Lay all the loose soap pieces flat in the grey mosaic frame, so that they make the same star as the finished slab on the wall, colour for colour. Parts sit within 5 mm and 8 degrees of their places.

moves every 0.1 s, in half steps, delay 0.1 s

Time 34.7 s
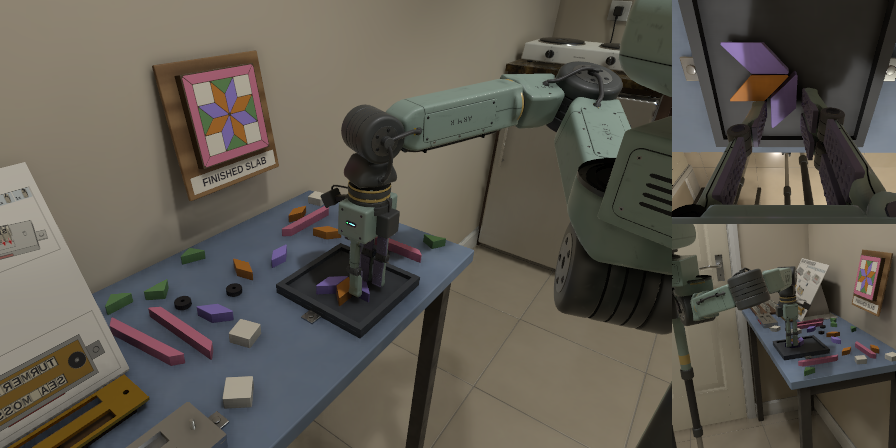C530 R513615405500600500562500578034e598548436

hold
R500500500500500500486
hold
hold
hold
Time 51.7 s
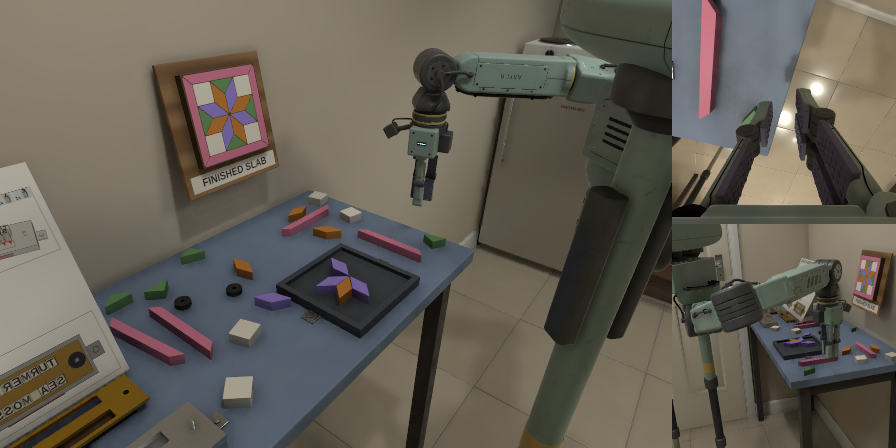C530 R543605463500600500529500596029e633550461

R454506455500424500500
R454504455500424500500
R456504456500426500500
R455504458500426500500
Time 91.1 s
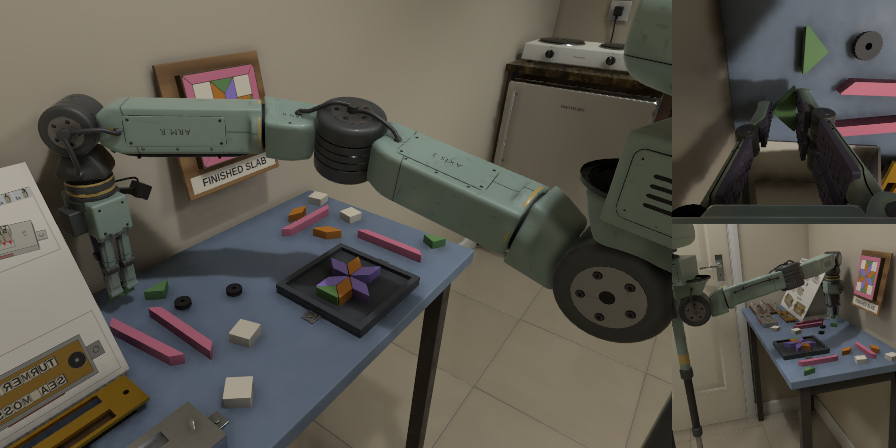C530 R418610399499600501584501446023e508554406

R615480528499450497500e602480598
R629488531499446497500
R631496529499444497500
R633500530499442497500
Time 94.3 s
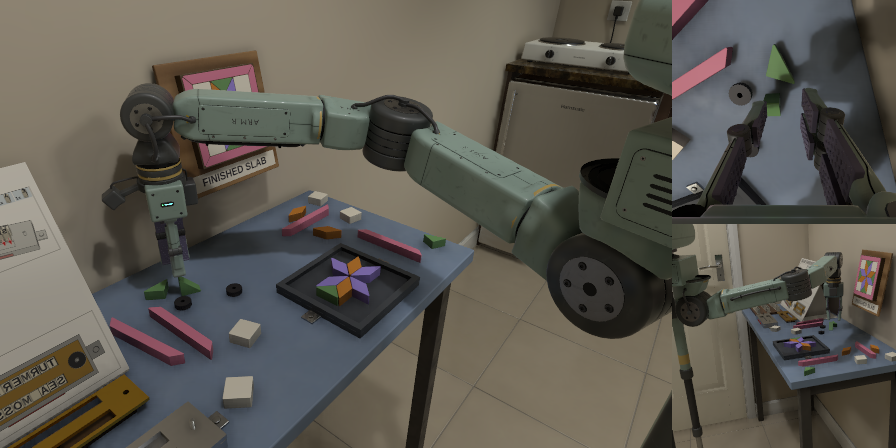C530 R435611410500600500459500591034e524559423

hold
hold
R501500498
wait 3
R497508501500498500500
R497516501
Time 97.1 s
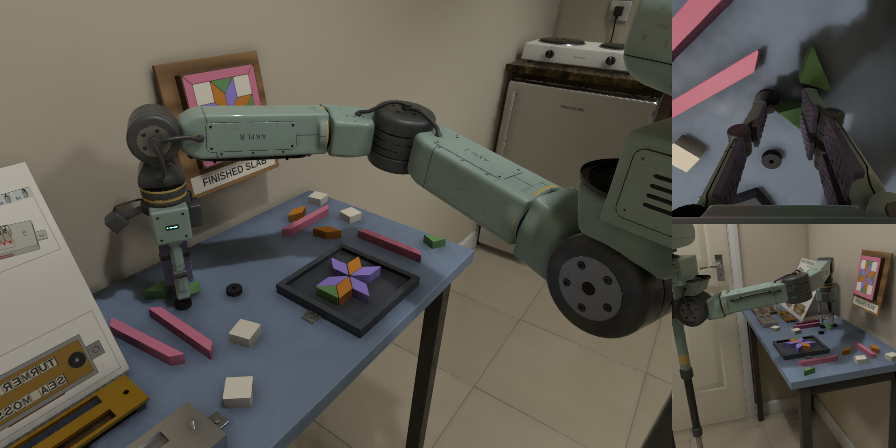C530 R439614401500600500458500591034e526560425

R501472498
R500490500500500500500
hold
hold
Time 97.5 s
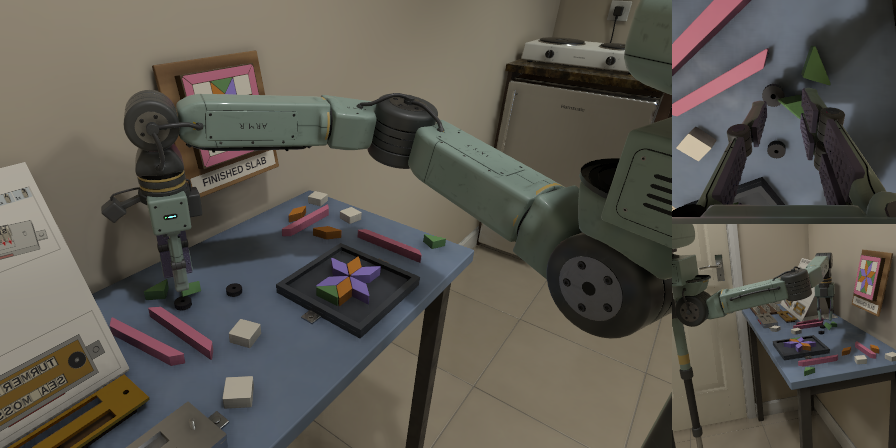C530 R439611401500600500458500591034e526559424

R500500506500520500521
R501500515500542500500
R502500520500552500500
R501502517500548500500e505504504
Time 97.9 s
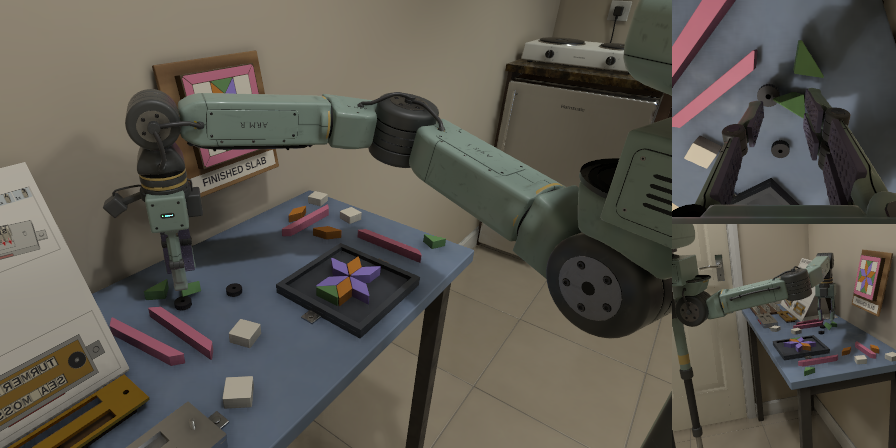C530 R439611404500600500484500599052e527558425

R501514511500532500500
R501526504
R500534500
R500530500
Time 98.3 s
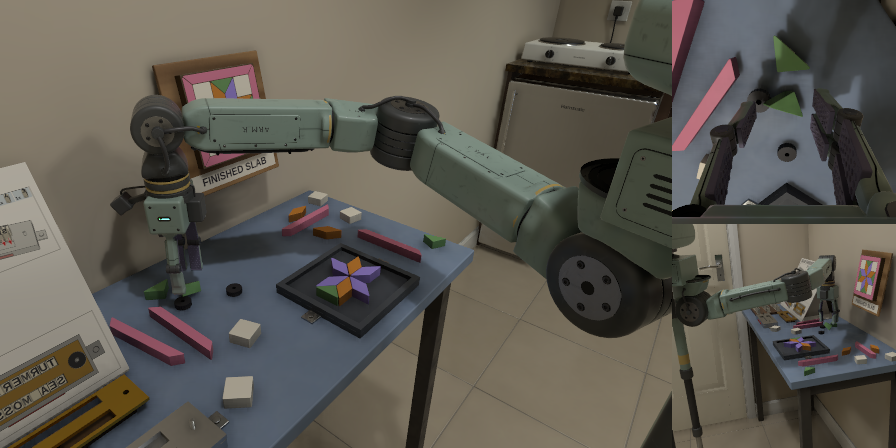C530 R439615405500600500494500600055e527561425

R500518506
R500506513
R499502516
R499502516
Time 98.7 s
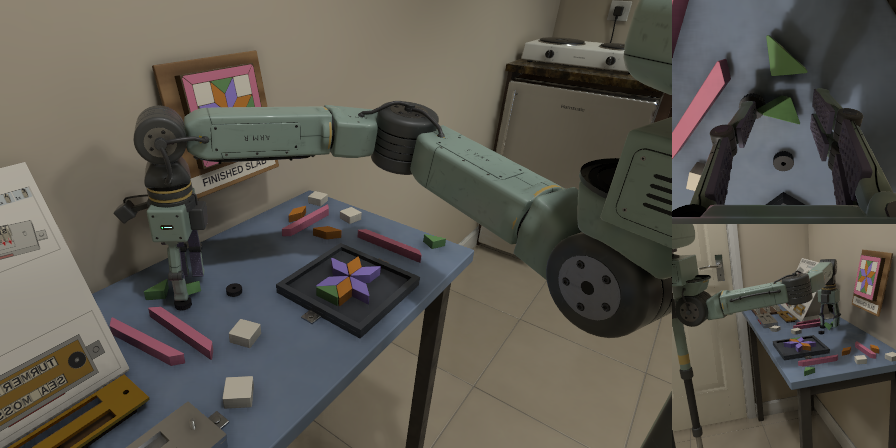C530 R439617407500600500494500600055e527562426

R499500516
R499500516
R499500516
R499500515
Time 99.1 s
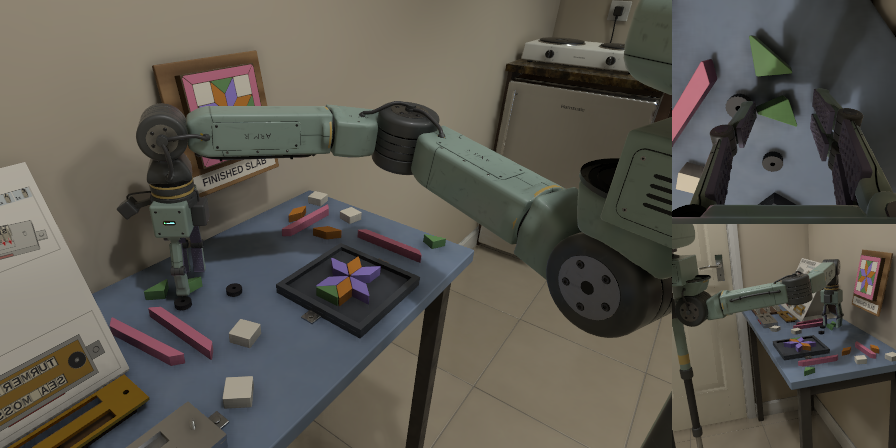C530 R439617410500600500494500600055e528562426

R499494508
R499488502
R501476498
R501468498
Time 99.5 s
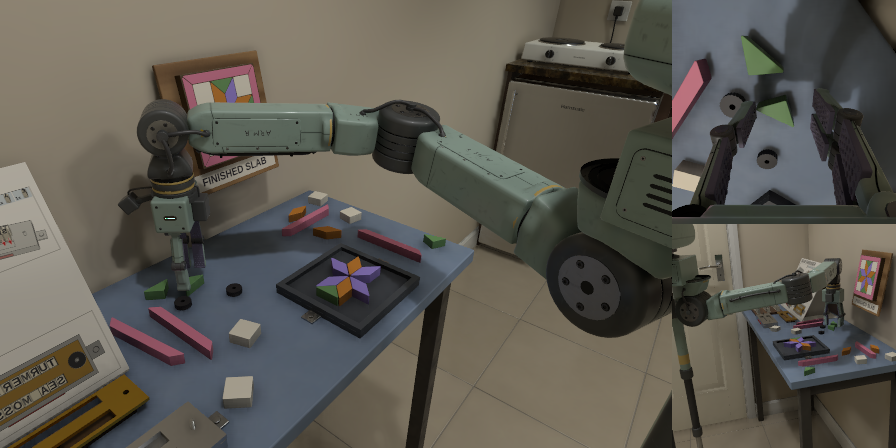C530 R439614411500600500494500600055e528561426

R500474500
hold
hold
hold
R500498500500500500471
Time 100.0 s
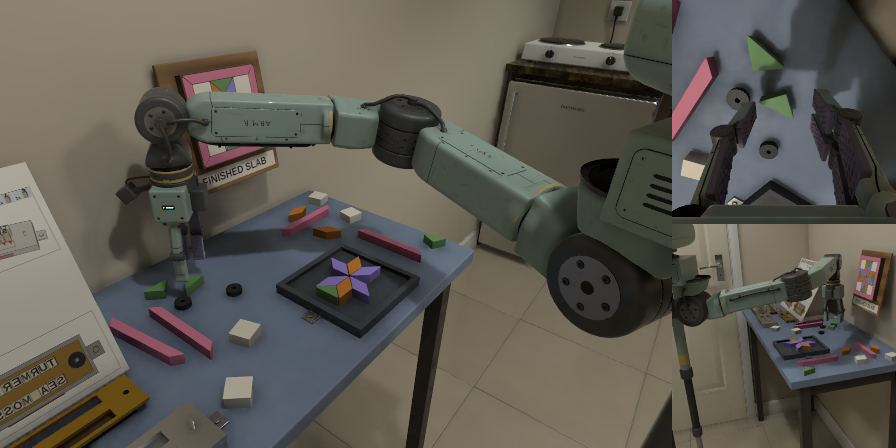C530 R439612411500600500494500600055e528559426

R500496500500498500500
R500498500500486500500
R501500498500472500500
R501502498500456500500
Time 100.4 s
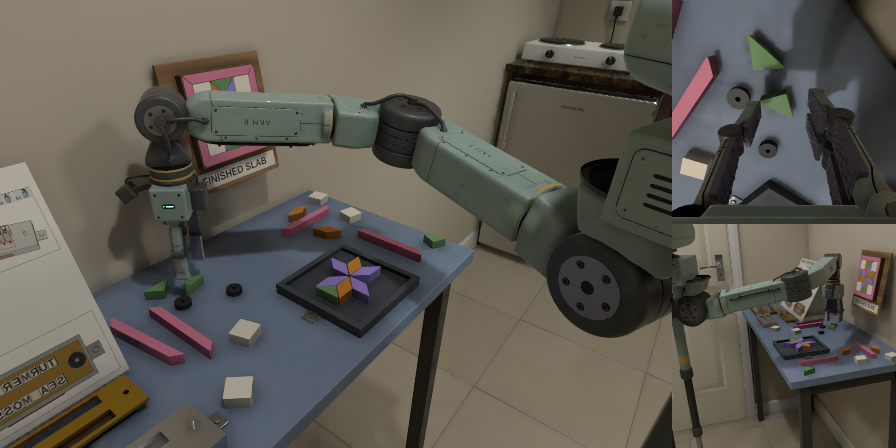C530 R439612411500600500488500599037e528559426

R501502498500444500500
R503502499500438500500
R503502499500438500500
R501502498500438500500
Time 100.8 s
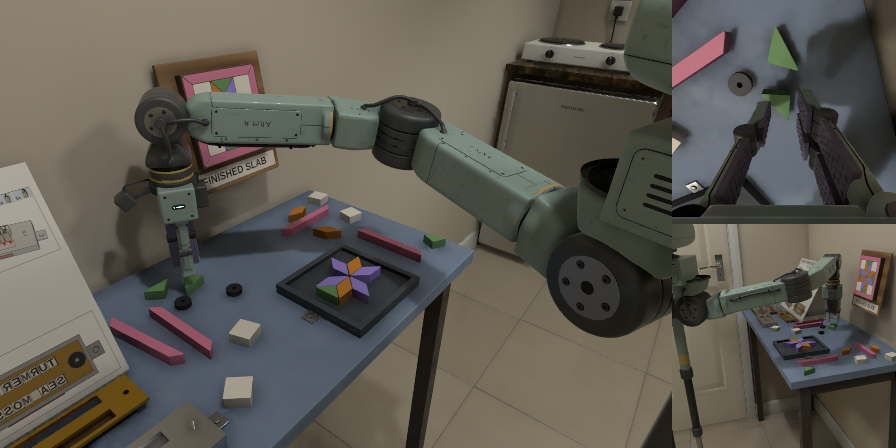C530 R439612411500600500451500587026e528560426

R501502498500438500500
R501502498500440500500
R500502500500446500500
R500502500500460500500
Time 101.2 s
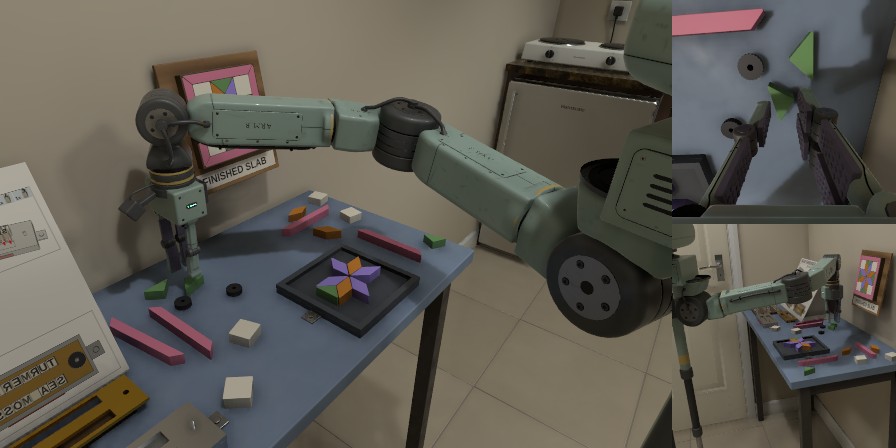C530 R439612410500600500416500555026e528561426

R500500500500472500500
R501500498500486500500
R500500500500494500500
R500500500
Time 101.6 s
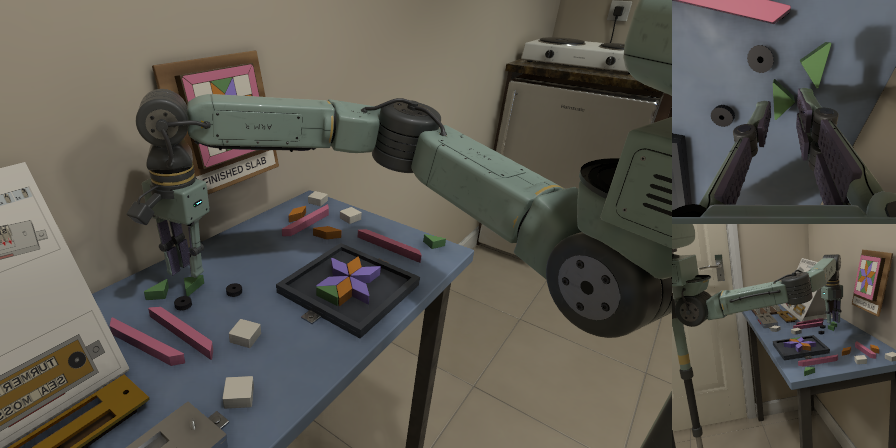C530 R440612410500600500410500543026e528561426

hold
R500500500500502500504
hold
R500500500500500500500
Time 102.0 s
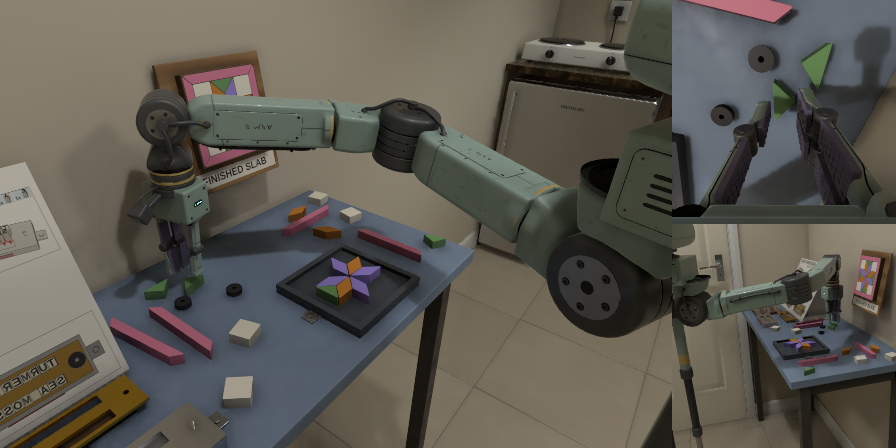C530 R439613410500600500410500544030e528561426

hold
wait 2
R501512498500498500500
R503522499500496500500
R502528501
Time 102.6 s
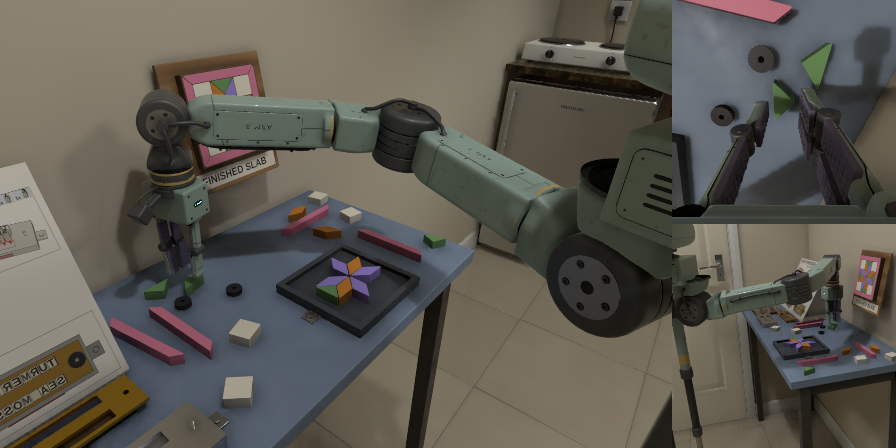C530 R440614410500600500409500542030e528562426

R502524501
R500516500
hold
hold
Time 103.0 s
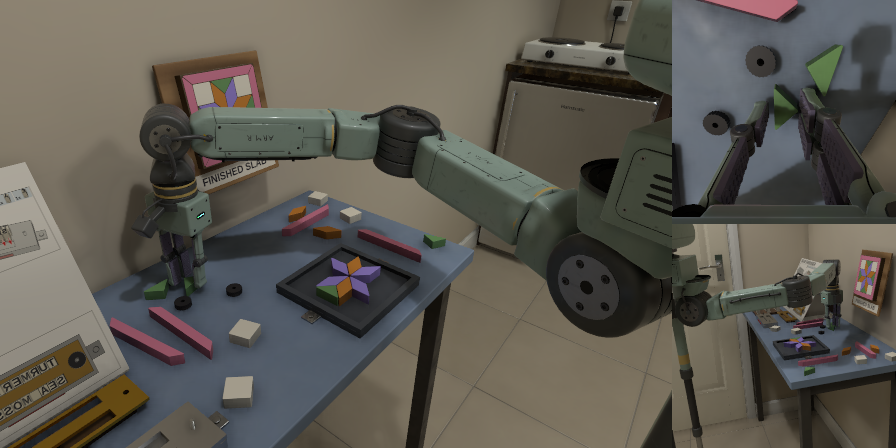C530 R440618410500600500409500542030e528564427

hold
R500500500500500500482
hold
hold
hold
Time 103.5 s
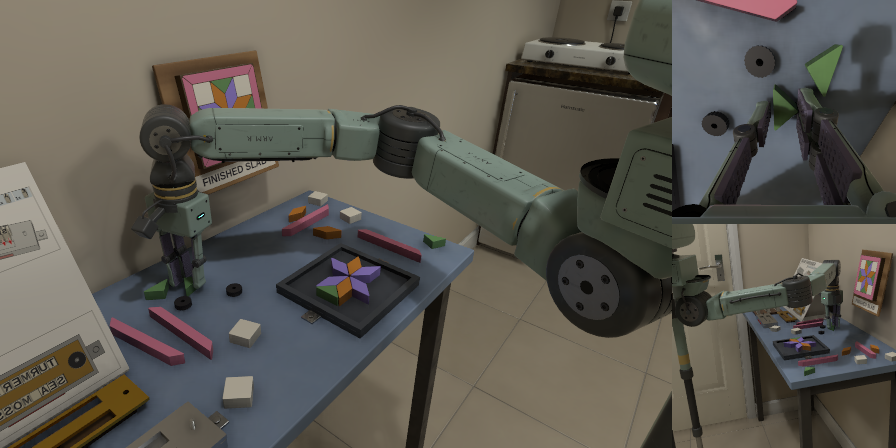C530 R440618410500600500409500542020e528564427

hold
hold
R500500500500500500492
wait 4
R500480500
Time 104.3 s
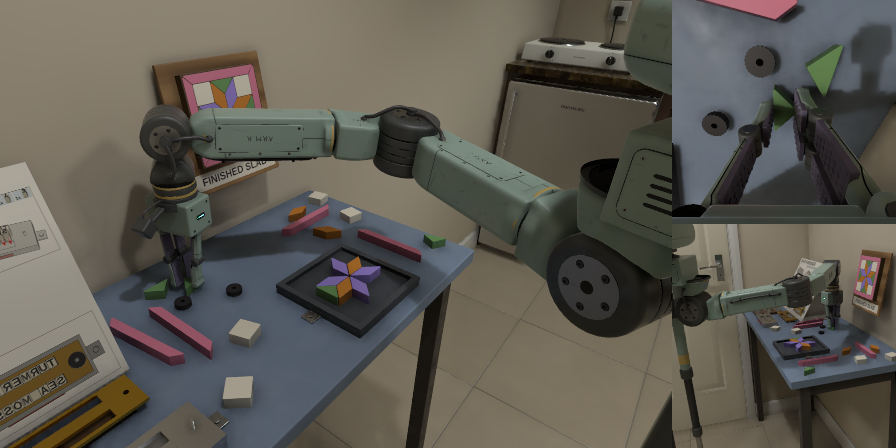C530 R440618410500600500409500542019e528564427

R504460501500498500500
R524452504500488500500
R552460509500474500500
R586472514500456500500
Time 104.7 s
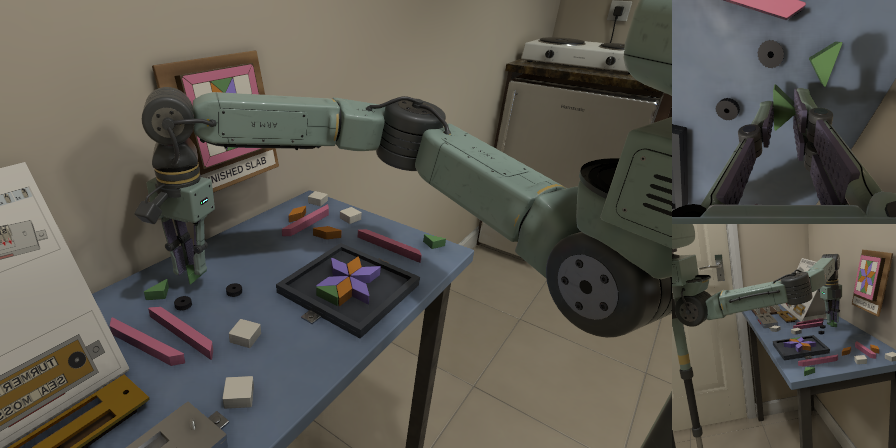C530 R445610411499600500406499534019e533560429

R614480519500442500500e602504549
R631490523499436497500
R633496524499434497500
R634500522499432497500e630492529
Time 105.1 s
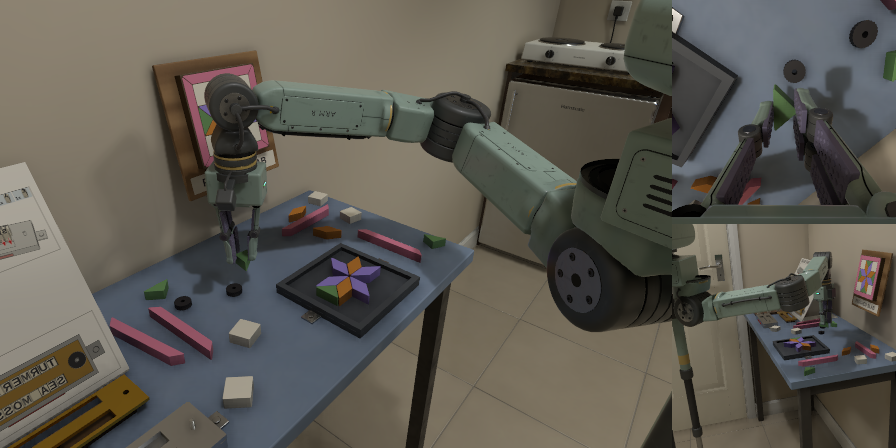C530 R469607415499600500400499492019e556561438

R637500521499432497500e635484518
R634500522499434497500
R634502522499434497500
R628504522499436497500e628498488
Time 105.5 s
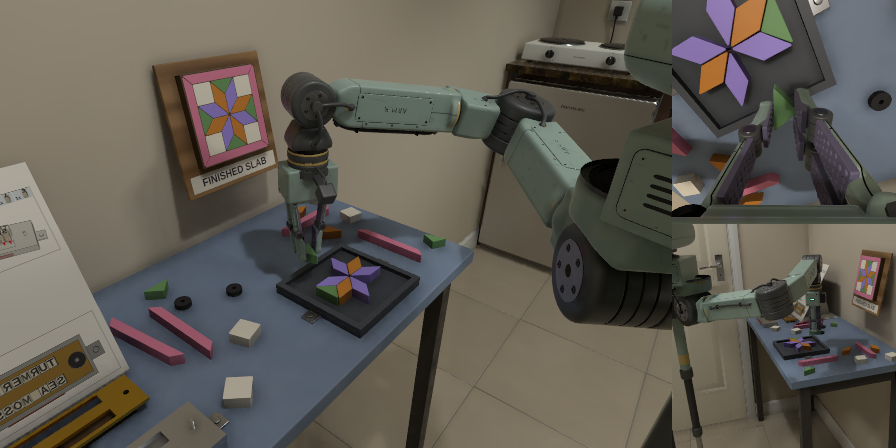C530 R500607420498600500418499443019e584561441

R612506519499442497500e618492481
R586510514501456498500
R558512509501470498500
R530508506
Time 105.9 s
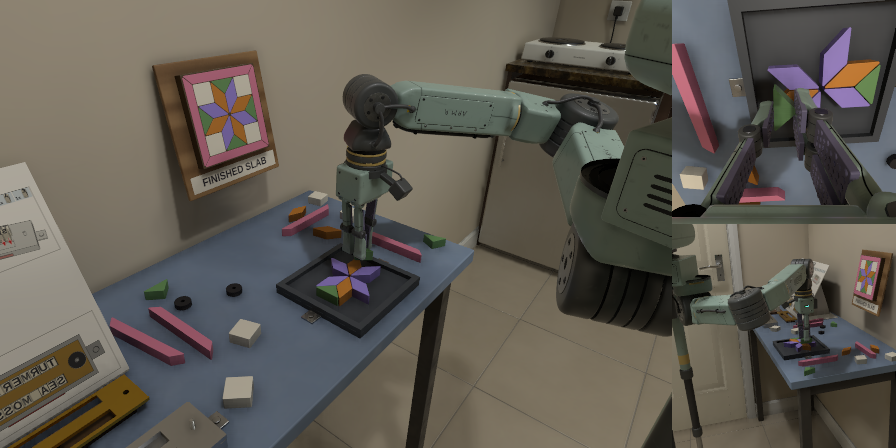C530 R515609422499600500436499423019e603562437

R509502503
hold
hold
R500500500500498500500
R501504498
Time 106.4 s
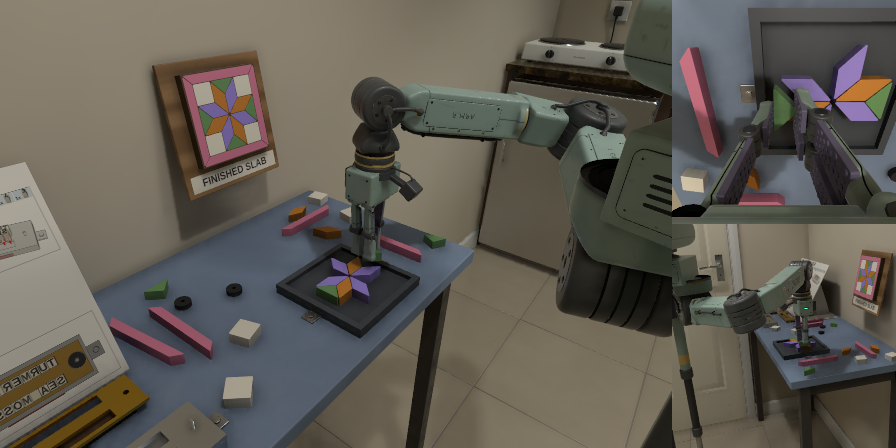C530 R516609423500600500438500422019e604562437

R501508498
R501510498
R500510500
R500512500
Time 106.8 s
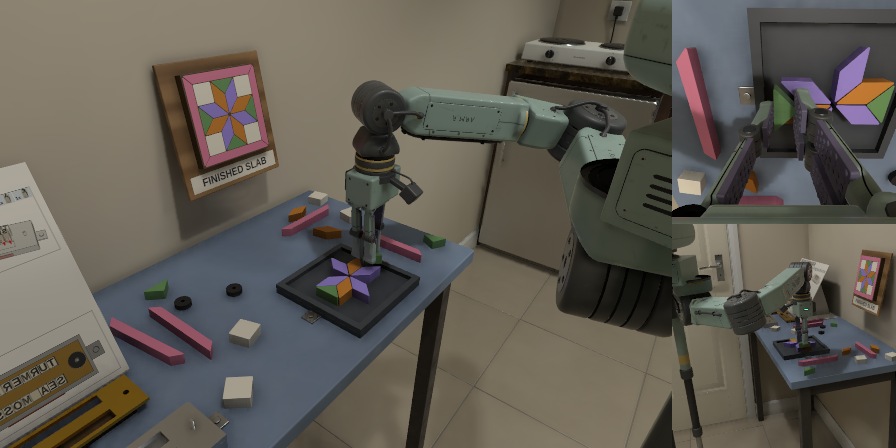C530 R516611422500600500438500421019e605563437

R500512500
R501512498
R499510497
R495506496
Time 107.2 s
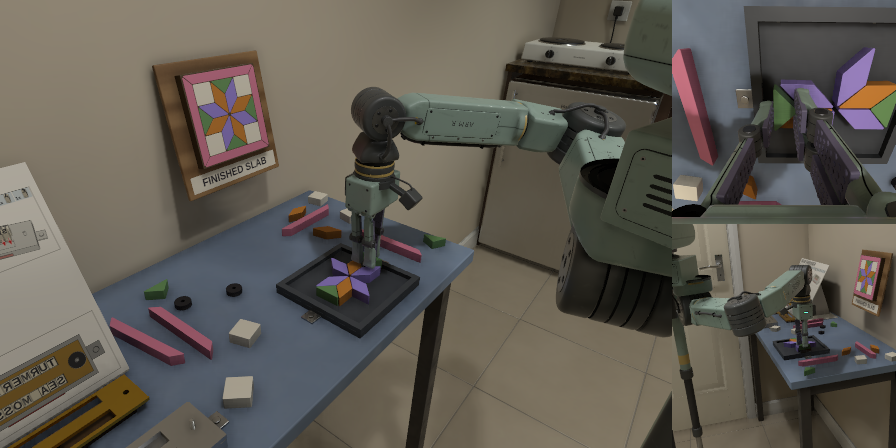C530 R516614422500600500438500421019e605564437

R495504496
hold
hold
hold
R500498500500500500510
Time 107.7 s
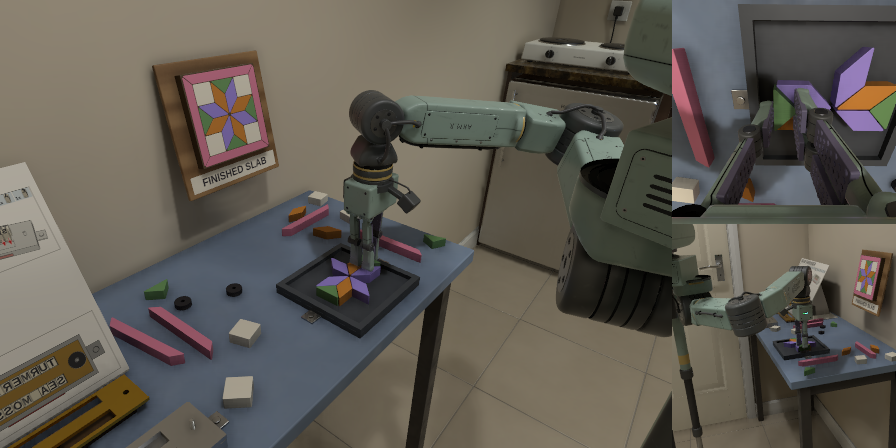C530 R515614422500600500438500421019e604564437

R500498500500500500508
R500500500
hold
hold
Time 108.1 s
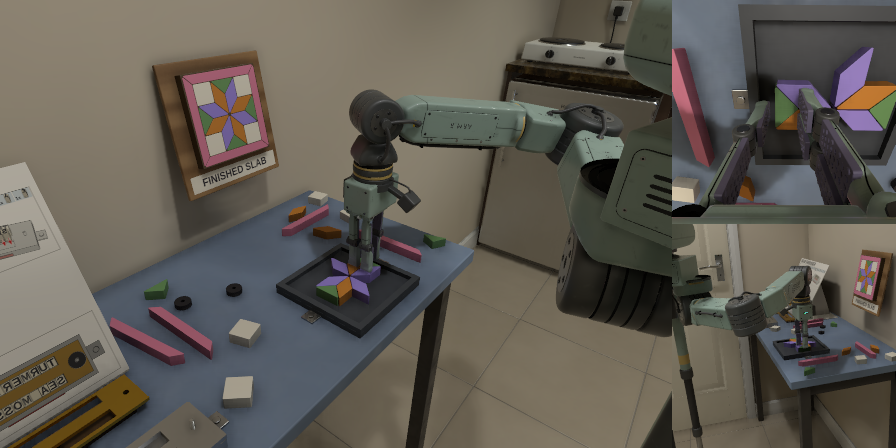C530 R515614422500600500438500421027e604564437

hold
R500490500500500500520
R499482504500504500500
R490482528500516500500
R481490557500530500500
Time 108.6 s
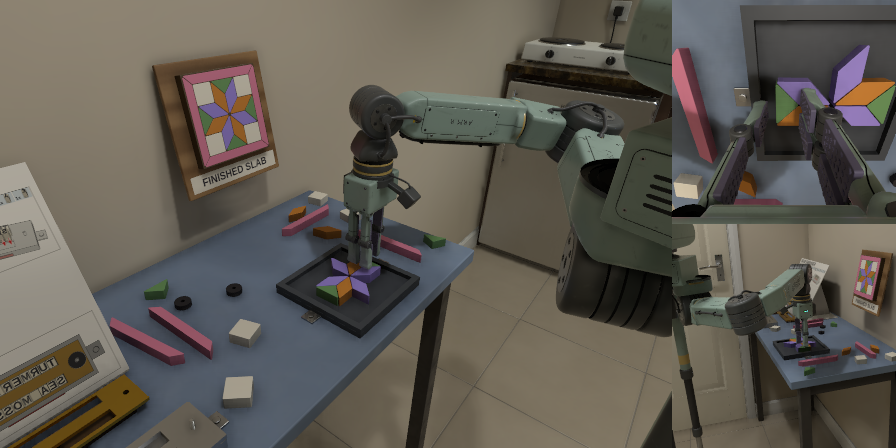C530 R514611425500600500433500426043e603563437

R471496592498548499500
R464498614500560500500
R459498628500566500500
R459498630502568501500
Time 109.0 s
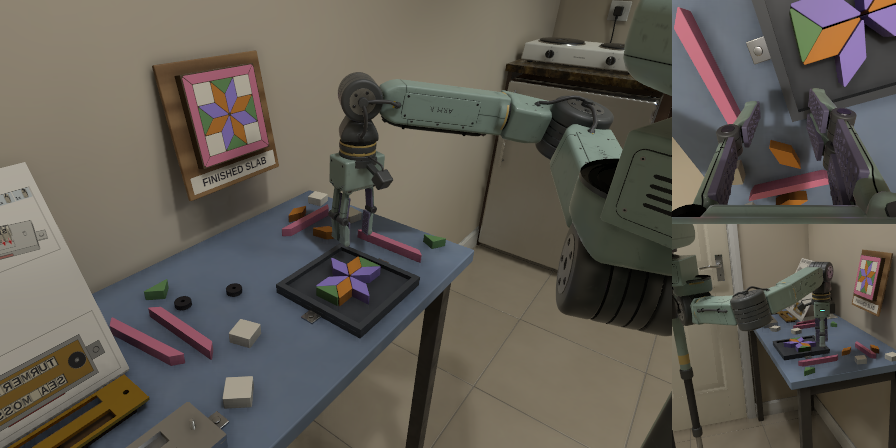C530 R508610445500600499411500455047e597561439

R459500628502568501500
R458500631503570499500
R457500627503568499500
R457502629504568501500
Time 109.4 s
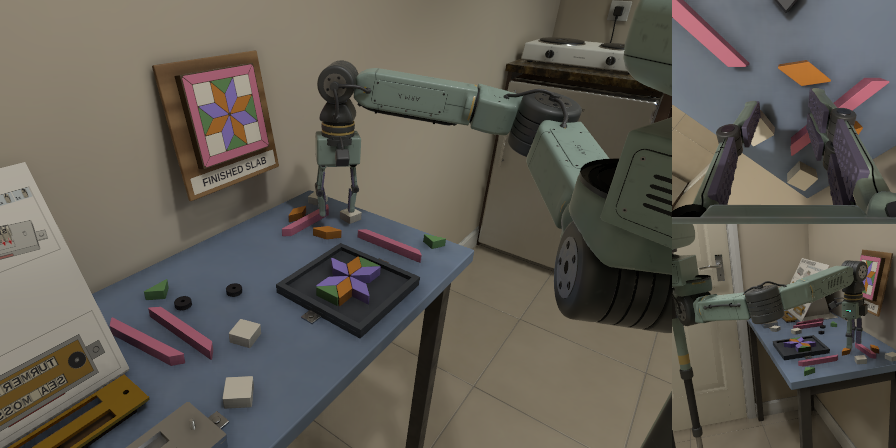C530 R498610475501600498400501508047e583560440

R462504620504564501500
R465506611504558501500
R471508585504544501500
R482510555504530501500
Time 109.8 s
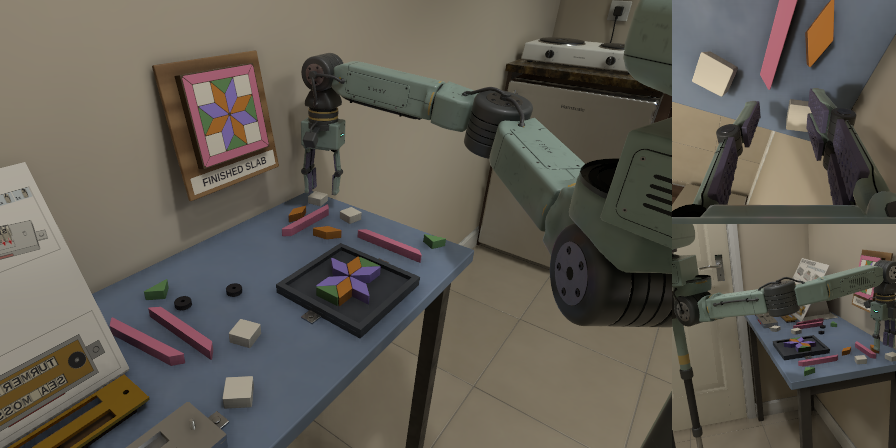C530 R493612493500600498408501540047e564561440

R490508528504516499500
hold
hold
hold
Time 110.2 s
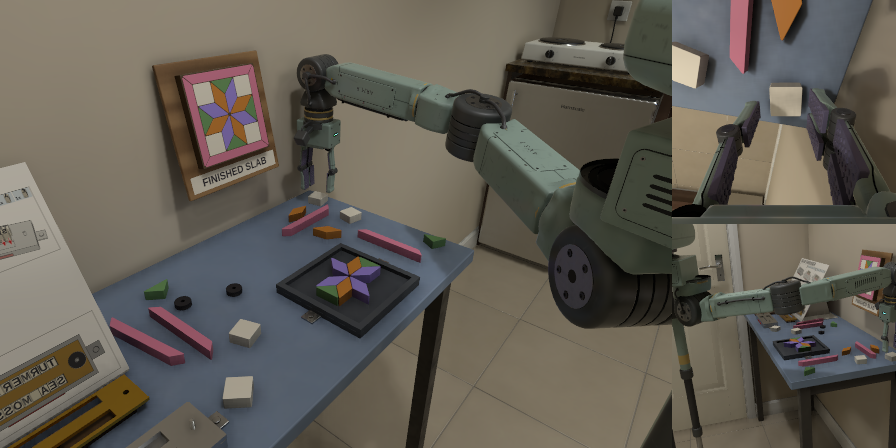C530 R491613497500600500412500547047e560561439

R498510499
R496522499500498500500
R496528499
R498524499
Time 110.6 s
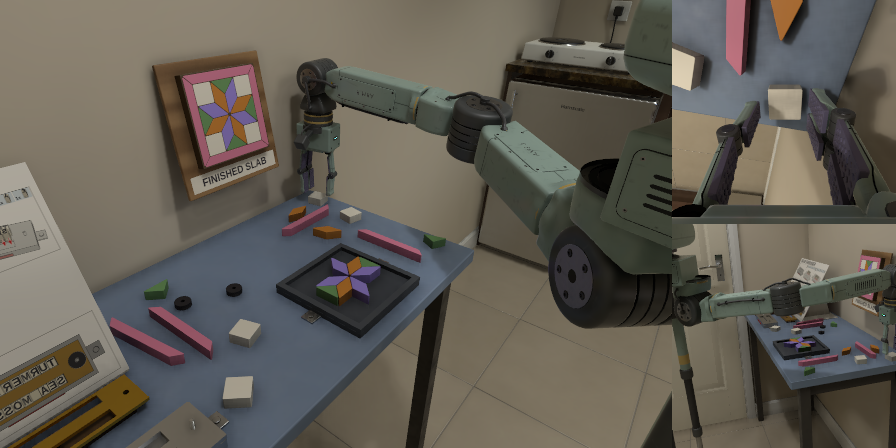C530 R491616497500600500411500546047e560563440

R498516499
hold
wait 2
R502500501500500500479
hold
